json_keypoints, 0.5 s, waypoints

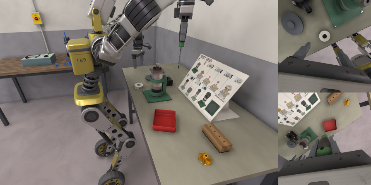R 373 -314 449, -1 0 -100, -50 -87 1, 32. L 311 120 192, 1 -1 -100, -75 -66 0, 90. Base. Camera -27 -910 565, 27 83 -49, 95 -32 -2
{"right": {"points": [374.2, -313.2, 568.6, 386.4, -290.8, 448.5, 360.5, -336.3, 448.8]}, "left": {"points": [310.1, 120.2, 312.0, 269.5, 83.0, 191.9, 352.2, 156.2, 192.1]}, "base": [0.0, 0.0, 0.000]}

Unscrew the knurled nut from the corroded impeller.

{"right": {"points": [373.9, -313.5, 569.0, 383.8, -295.3, 448.9, 362.7, -332.4, 449.1]}, "left": {"points": [321.0, 94.9, 419.4, 293.1, 87.5, 299.3, 349.6, 102.3, 299.4]}, "base": [-0.2, 0.0, 0.000]}
